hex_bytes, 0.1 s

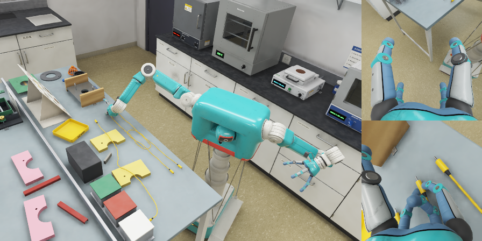R -399 1193 1562, -45 70 55, 47 71 -53, 67, tips 0 -98 105, 9 0 124, 0 -17 79, -13 0 125. L 649 1026 921, -77 62 -13, -46 -40 79, 126, tips 0 73 123, 73 0 123, 0 -73 123, -73 0 123. Base. Camera 1214, 5 61 79, 100 -8 0

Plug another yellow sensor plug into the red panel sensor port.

7FB7E27CE800800800771800800800800800800800800800800800800800800800800800800000800800800800800800800800800800800800800800800
